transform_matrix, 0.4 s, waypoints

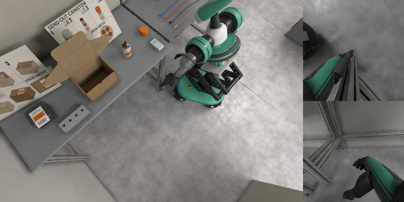R 385 -26 257, 6 66 -75, 99 -16 -6, 85, tips 15 -3 124, 21 96 126, 4 97 126, -12 97 122, -28 97 106. L 373 331 184, 86 2 -52, 52 -3 86, 27, tips 55 -104 74, 27 -141 101, 4 -151 104, -17 -145 97, -40 -123 86. Base. Camera -98 976 1846, 21 -25 -94, -72 -69 2
right matrix: 0.158 0.985 0.061 0.385 0.732 -0.159 0.663 -0.026 0.663 -0.060 -0.746 0.257; gripper: 0.085; thumb: 0.015 -0.003 0.124; index: 0.021 0.096 0.126; middle: 0.004 0.097 0.126; ring: -0.012 0.097 0.122; little: -0.028 0.097 0.106
left matrix: 0.001 0.518 0.856 0.373 1.000 -0.027 0.015 0.331 0.031 0.855 -0.517 0.184; gripper: 0.027; thumb: 0.055 -0.104 0.074; index: 0.027 -0.141 0.101; middle: 0.004 -0.151 0.104; ring: -0.017 -0.145 0.097; little: -0.040 -0.123 0.086
base: 0.000 0.000 0.000

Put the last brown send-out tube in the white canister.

right matrix: 0.159 0.985 0.061 0.385 0.732 -0.159 0.663 -0.026 0.663 -0.061 -0.746 0.258; gripper: 0.086; thumb: 0.015 -0.004 0.124; index: 0.021 0.097 0.126
left matrix: -0.001 0.504 0.864 0.379 1.000 -0.025 0.016 0.330 0.030 0.863 -0.504 0.186; gripper: 0.028; thumb: 0.056 -0.104 0.074; index: 0.027 -0.143 0.097; middle: 0.003 -0.153 0.103
